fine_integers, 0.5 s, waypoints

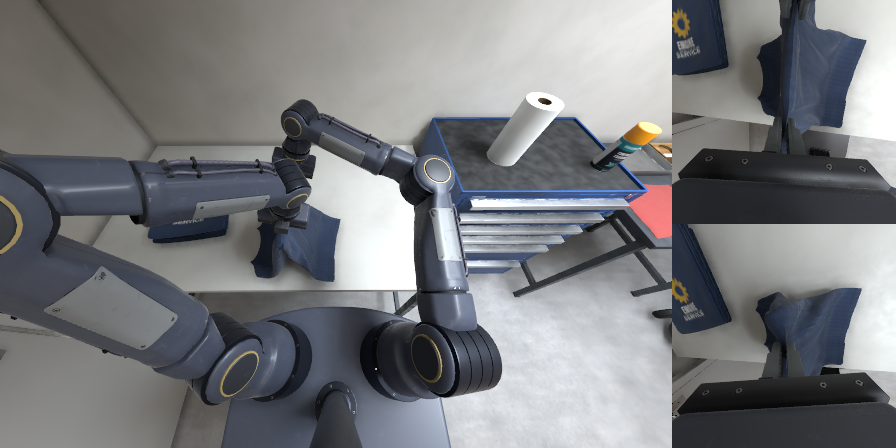R 503 139 1075, -4 26 -96, -3 -96 -26, 7. L 359 143 1076, 18 25 -95, -3 -97 -26, 7. Base. Head 0 57. Camera 43 1 1588, 54 0 -84, 0 -100 0
50297,13897,107533,-28747,411,578,735,35910,14326,107571,-28712,822,-2487,660,0,0,0,0,9992

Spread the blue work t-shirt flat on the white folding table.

50248,17577,113732,-28090,318,638,815,35903,18107,113790,-27983,901,-2538,710,-1,-12,-2,-2,9988
